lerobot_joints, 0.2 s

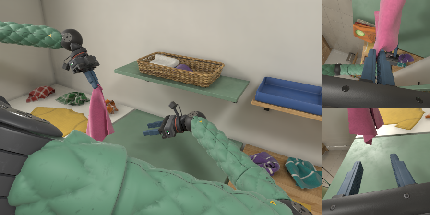R joints 51 48 -66 102 -49 58 -79, 692 -85 1004, -24 91 -34, 97 26 0, 49. L joints 98 59 -99 123 -63 55 -32, 626 128 1179, -9 -62 -78, 99 2 -13, 5. Torso joints 796. Base. Camera -31 -546 1558, 77 43 -46, 50 -87 3
{"right_j1.pos": 50.5, "right_j2.pos": 48.5, "right_j3.pos": -65.9, "right_j4.pos": 102.0, "right_j5.pos": -48.8, "right_j6.pos": 57.8, "right_j7.pos": -79.4, "right_grip.pos": 45, "left_j1.pos": 97.6, "left_j2.pos": 59.0, "left_j3.pos": -98.8, "left_j4.pos": 123.1, "left_j5.pos": -62.9, "left_j6.pos": 54.9, "left_j7.pos": -31.6, "left_grip.pos": 4, "t1.pos": 795.8, "forward.pos": 0.0, "left.pos": 0.0, "turn_left.pos": 0.0}

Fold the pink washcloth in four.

{"right_j1.pos": 50.5, "right_j2.pos": 48.5, "right_j3.pos": -65.9, "right_j4.pos": 102.0, "right_j5.pos": -48.8, "right_j6.pos": 57.8, "right_j7.pos": -79.4, "right_grip.pos": 45, "left_j1.pos": 97.6, "left_j2.pos": 59.0, "left_j3.pos": -98.7, "left_j4.pos": 123.0, "left_j5.pos": -62.8, "left_j6.pos": 54.9, "left_j7.pos": -31.8, "left_grip.pos": 0, "t1.pos": 795.8, "forward.pos": 0.0, "left.pos": -0.1, "turn_left.pos": 0.0}
